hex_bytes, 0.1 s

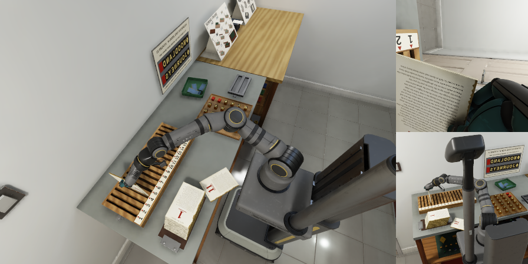R -321 719 289, -67 72 18, -32 -6 -95, 0, tips 13 32 104, 17 45 105, 3 45 106. Base. Camera 887, -3 81 59, 100 4 0

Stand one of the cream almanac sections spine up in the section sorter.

80C7F7813800800800FFF800800800800800800800800800800800800
